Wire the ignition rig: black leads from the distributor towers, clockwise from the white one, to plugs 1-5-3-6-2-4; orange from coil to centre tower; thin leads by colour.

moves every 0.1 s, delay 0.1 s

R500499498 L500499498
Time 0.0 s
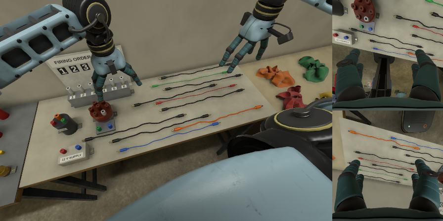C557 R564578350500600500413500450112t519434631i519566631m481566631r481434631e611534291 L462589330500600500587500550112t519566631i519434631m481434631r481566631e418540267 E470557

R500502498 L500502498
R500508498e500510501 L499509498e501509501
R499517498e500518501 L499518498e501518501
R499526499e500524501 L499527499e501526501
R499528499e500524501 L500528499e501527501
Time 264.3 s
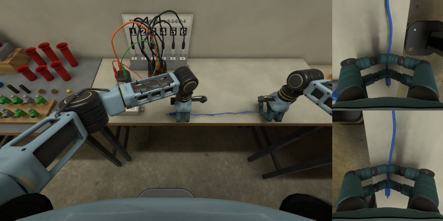C557 R611639334495600500500500600000t519495609i519507610m481505609r481494609e621569259 L518639333506600500500500400000t519505609i519493609m481494609r481505609e447578298 E500557

R485484505500501523500t500506496i500492494m500492494r500508494 L499481496500499478500
R481488505500500523500t500505497i500493496m500494496r500506496 L496485495500498477500
R475490503501500523500 L493489493500496476500
R470491501501500523500 L489491492501495476500
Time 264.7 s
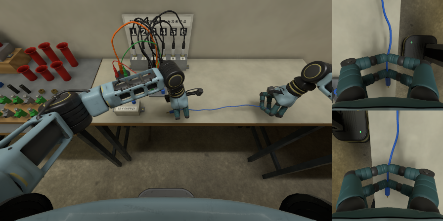C557 R607633336469595500501500600000t519495610i519507610m481505610r481494610e621569260 L519631332530596500501500400000t519505609i519493609m481494609r481505609e435580297 E500557

R464491499501500522500i500493495m500494495 L486492491501493477500
R460490498500500522500t500505496i500492494m500493494r500507494 L484493490502492478500
R457490497500500521500t500506495i500491493m500492493r500508493 L482493489502491478500
R455490497500500521500i500490493m500491493r500509493 L480494488503491478500
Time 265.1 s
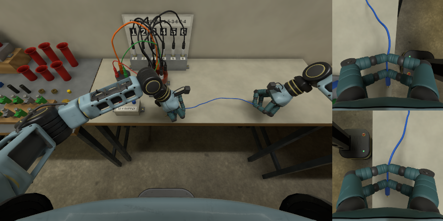C557 R595629337446584501501500600000t519495610i519507610m481505610r481494610e620571260 L516628330554584505508500400000t519505609i519493609m481494609r481505609e420587289 E500557

R452490496500500520500t500507494i500489492m500490492r500510492 L478495487503490478500
R451490496500500520500t500508494i500488491m500489491r500511491e496509499 L477496487504490479500
R450490496501500519500t500508493i500487490 L476496488504489479500
R451490496501501519500 L476496489505489480500
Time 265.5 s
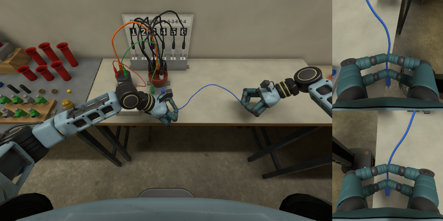C557 R579626336427568501501500600000t519495610i519507610m481505610r481494609e619575260 L510625326573567515520500402000t519505609i519493609m481494609r481505609e405591276 E500557

R451489497500501519500 L476495491506488480500
R452488498500502519500r500512491 L475495493507488480500
R453487500500502519500 L475495496507487481500e475492468
R454486502501504519500 L475494500507487481500e479489474
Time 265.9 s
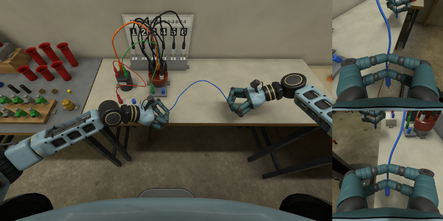C557 R562622335414551502502500600000t519496609i519507610m481505609r481494609e617579259 L502623324583547530533500406000t519505609i519493609m481494609r481505609e394592262 E500557

R456484505501505518500 L475493506508486482500
R458482508502507516500 L474492514509484484500
R461481512502509515500 L473490520508481487500e503517469
R463482516502510514500e489514504 L474488521508480489500
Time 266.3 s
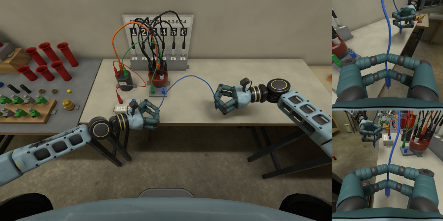C557 R546616337405531507507500600000t519496609i519507610m481505610r481495609e614585259 L493620326585525547548500412000t519505609i519493609m481494609r481505609e388589253 E500557

R465485521502510512500 L477486517507479491500e500505485
R466489525502510511500 L479484512506478493500e492489501
R466495528502509510500 L481482506504476496500e486479510
R466499530502508509500 L482482501503475498500e491486506
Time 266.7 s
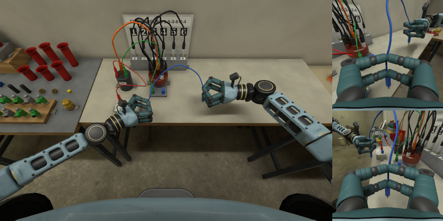C557 R534611344403516518518500598000t519496609i519507610m481505610r481495609e609590262 L485615333573511567568500426000t519505609i519493609m481494609r481505609e389592247 E500557

R467501529502507507500 L483483497502475499500
R467501527502507506500 L485483497501476499500
R467500524502507505500 L485485500502476499500
R467500522502506504500 L485487505502476499500
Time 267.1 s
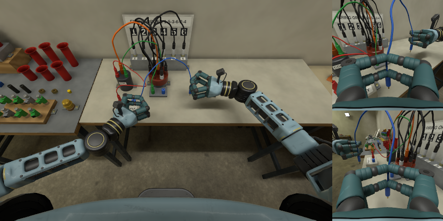C557 R522610355404506526526500597000t519496609i519507610m481505610r481495609e599596268 L479609333551508586586500449000t519505609i519493609m481494609r481505609e386588247 E500557

R467498518501505503500 L484490510503476499500
R466497515501504502500 L483491514504476498500
R465497512501504501500 L483494518504478499500
R465499510 L482497521504479499500
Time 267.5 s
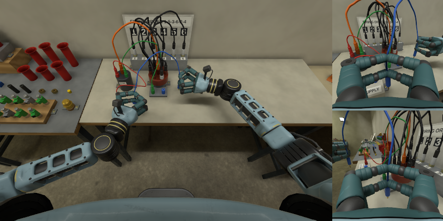C557 R511610362405501532532500595000t519496609i519507610m481505610r481495609e590599273 L472605337526505597597500474000t519505609i519493609m481494609r481505609e391595248 E500557

R467502509500502501500 L483501524504483500500
R470505508500502500500 L484504524503487500500
R477506506 L488505520502492500500
R484505503t500507495i500489492r500510492 L492504514
